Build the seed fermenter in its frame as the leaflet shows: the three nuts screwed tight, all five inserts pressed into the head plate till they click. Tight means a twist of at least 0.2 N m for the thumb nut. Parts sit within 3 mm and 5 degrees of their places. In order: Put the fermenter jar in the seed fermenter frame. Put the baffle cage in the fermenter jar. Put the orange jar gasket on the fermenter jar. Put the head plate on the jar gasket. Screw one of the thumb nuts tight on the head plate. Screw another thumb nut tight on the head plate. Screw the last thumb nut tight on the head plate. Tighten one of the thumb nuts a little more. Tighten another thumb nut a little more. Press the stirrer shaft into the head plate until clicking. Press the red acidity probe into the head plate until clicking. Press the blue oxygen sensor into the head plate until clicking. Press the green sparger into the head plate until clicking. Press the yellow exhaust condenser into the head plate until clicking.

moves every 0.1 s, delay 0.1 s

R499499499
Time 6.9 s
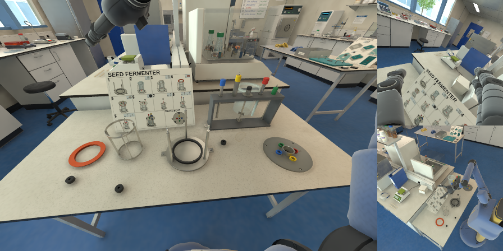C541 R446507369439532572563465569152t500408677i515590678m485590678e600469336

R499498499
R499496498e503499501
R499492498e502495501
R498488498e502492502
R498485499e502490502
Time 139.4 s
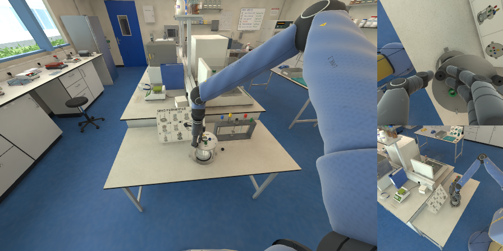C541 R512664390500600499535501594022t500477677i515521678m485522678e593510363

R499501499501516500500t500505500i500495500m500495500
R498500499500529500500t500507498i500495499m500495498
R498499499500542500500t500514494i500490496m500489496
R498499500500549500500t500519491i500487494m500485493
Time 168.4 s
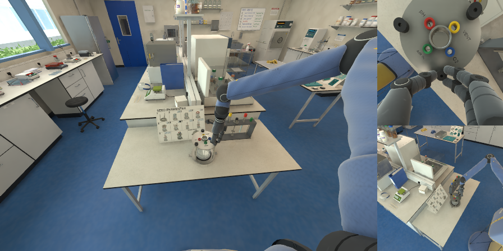C541 R545663394500600500557500582012t500482676i515517677m485516677e628523352

Rt500512495i500490497m500491497
R499500499500503500500t500513495
R499500499500520500500
R498500499500538500500e505510500
R498500499500548500500
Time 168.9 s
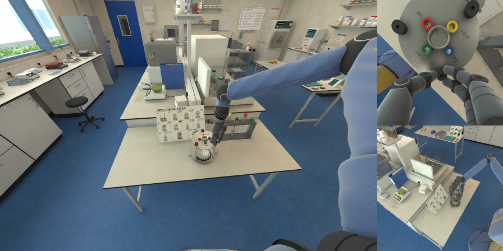C541 R545663394500600500571500570011t500483676i515517677m485516677e629525352

R498500500500550500500e504512501
R498500500500550500500t500511496
R498500500500551500500
R498500500500552500500e505513500
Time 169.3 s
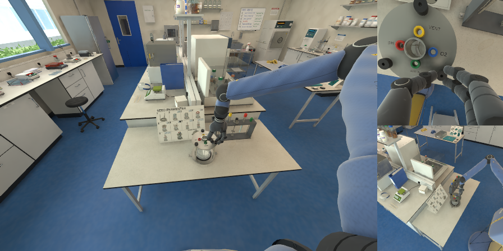C541 R544663394500600500600500506011t500483676i515517677m485516677e631529352

R498500500500552500500t500510496i500491497m500492497
R498500500501552500500
R499500500501552500500e503511500
R499500500500552500500
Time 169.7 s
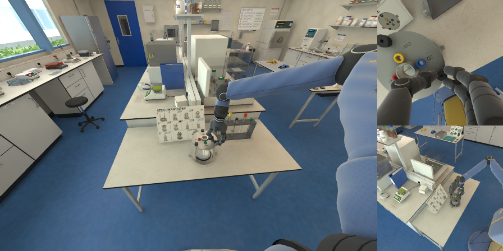C541 R544663395500600500578500437011t500483676i515517677m485517677e632533351

R499500500500552500500
R499500499500552500500e505512499
R499500499500552500500
R499500499500551500500
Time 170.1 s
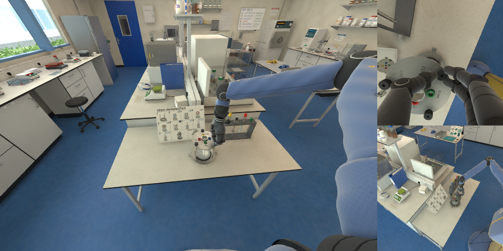C541 R545663395500600500514500401011t500483676i515517677m485516677e634537351

R499500499500550500500e505511499
R499500499501550500500
R499500499501550500500
R499500498500550500500e505510498
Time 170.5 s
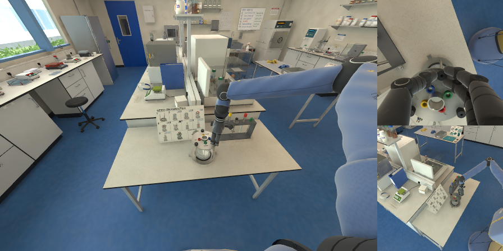C541 R545663395500600500445500416011t500483676i515517677m485516677e636541351

R499500498500550500500
R499500498500550500500t500512495i500490496
R499500498500550500500e503510499
R499500498500550500500
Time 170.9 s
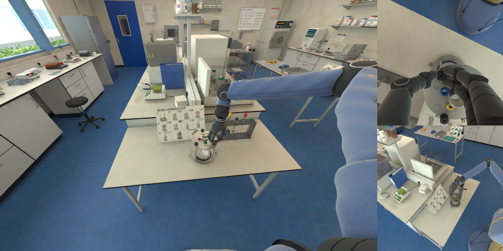C541 R546663395500600500404500473011t500482676i515517677m485516677e637544350

R498500498500550500500t500513495m500492498e503508499
R498500498501550500500m500491497
R498500497501550500500t500514494
R498500497500550500500t500513495e502508499
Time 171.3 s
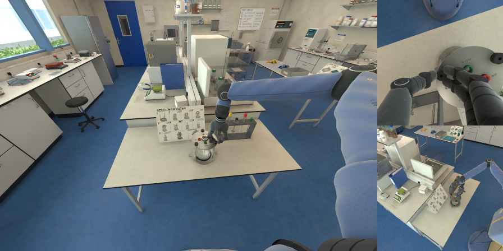C541 R546663394500600500409500543011t500482676i515516677m485516677e638547350

R498500498500549500500
R497500498500550500500
R497500497500550500500i500491497m500493498e503509499
R497500498500550500500
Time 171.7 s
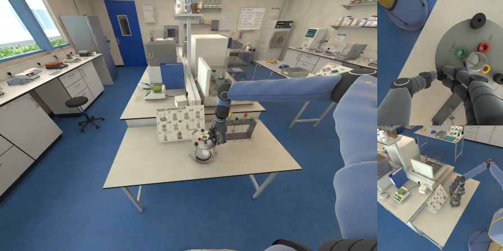C541 R546662394500600500460500592011t500482676i515516677m485516677e639549350

R497500498500544500500
R498500498500526500500
R498500498
Rt500511495i500491497
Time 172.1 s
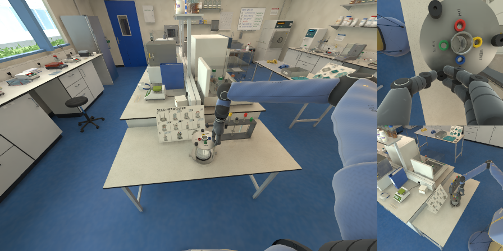C541 R545662394500600500508500600011t500482676i515517677m485516678e639552350

Ri500492497
R498500499500499500500t500507497i500494498m500495498e500498500
R498500499500497500500t500502500i500499500m500499500e500493500
R498499499500493500500t500499500i500501500m500501500e500492500
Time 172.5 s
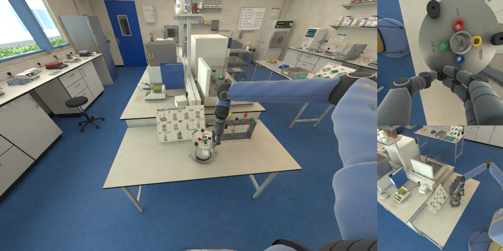C541 R545662394500600500506500600012t500482676i515517677m485516678e638550350

R498499500500489500500t500498500i500502500m500503500
R498499500500483500500t500497500i500503500m500504500
R499499499500469500500t500495500i500506500m500507500e499497500
R500498499500457500500t500494500m500507500
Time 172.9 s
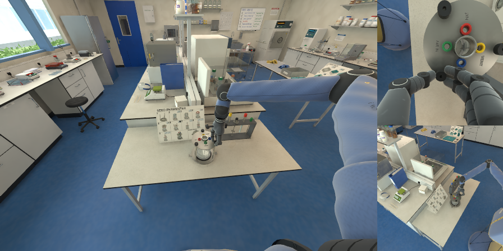C541 R545663394500600500478500598020t500478676i515521677m485520678e638548350

R500498499500452500500e501494499
R500498499500452500500t500498500
R500498499500452500500e501494499
R500499499500452500500i500501500
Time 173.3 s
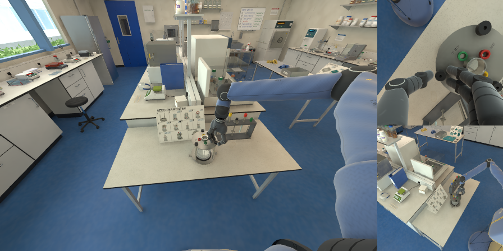C541 R546663394500600500421500561029t500473676i515524677m485525678e637545350

R500499500500452500500e499495500
R500498500500452500500i500501500m500499500
R499498500500451500500e499493500
R499498500500451500500
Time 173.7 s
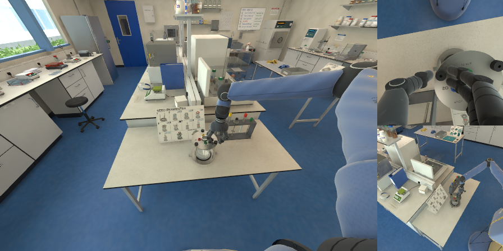C541 R546663394500600500400500495029t500473676i515525677m485525678e637542350

R499498500500451500500e496491501
R499499499500451500500
R498498500500450500500
R499499499500450500500e497494501
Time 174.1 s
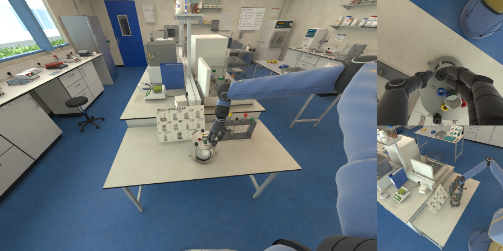C541 R546663395500600499428499430029t500473676i515525677m485525678e635539350

R498498500501449500500
R498498499501449500500i500500501
R498498499500450500500e496492501
R499499499500450500500
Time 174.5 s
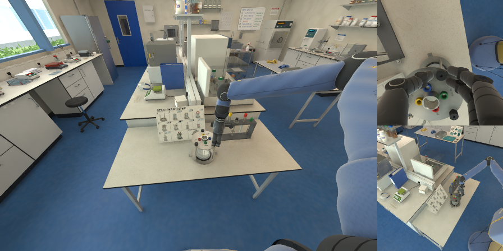C541 R545663395500600500494500400029t500473676i515525678m485525678e634535351

R498498499500449500500
R498499498500449500500e496492501
R498498498500449500500
R498498499500449500500
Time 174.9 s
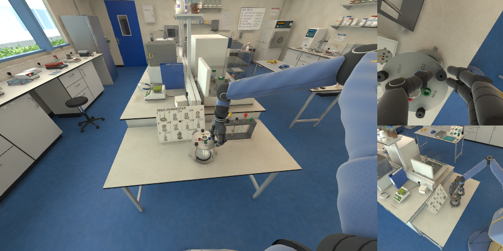C541 R545663395500600499563500422029t500473676i515525678m485525678e632531351

R499498498500449500500e495492501
R499499498500450500500
R499498498500450500500
R499498498500450500500e496491500
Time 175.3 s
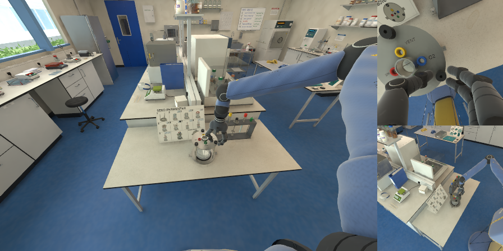C541 R545663395500600499599500485029t500473676i515525678m485525678e630527352

R499498497500449500500
R499498497500449500500e495490500
R499498498500449500500
R500499499500449500500e496490500
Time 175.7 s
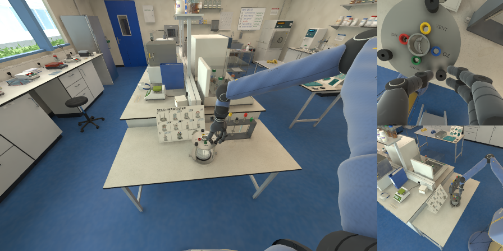C541 R545663394500600500583500555029t500473676i515525678m485525678e627522352

R500499499500452500500
R500498499500468500500
R499499498500487500500
hold
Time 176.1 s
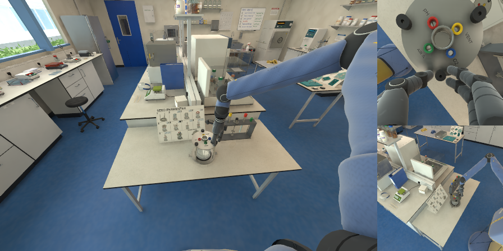C541 R545663394500600500549500587029t500473676i515525678m485525678e626519352

hold
R499498499500504500500t500503501i500496500m500498501
R498498499500507500500t500504501i500494500m500496501e506512500
R498498499500510500500t500505500m500495500e510519500
